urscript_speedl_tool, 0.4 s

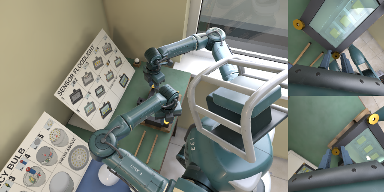R 3 876 668, 0 100 0, 61 0 -79, 31. L 55 875 468, 0 100 0, 99 0 16, 30. Base. Camera 1721, -4 82 57, 100 5 0

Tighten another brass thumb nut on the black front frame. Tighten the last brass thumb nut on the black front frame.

speedl(in_tool([0.002, -0.001, 0.000, 0.00, 0.00, -1.96]), a=5) # right
rq_move(184) # right
speedl(in_tool([0.001, 0.001, 0.004, 0.00, 0.00, -1.98]), a=5) # left
rq_move(184) # left
set_base([0.000, 0.000, 0.000])
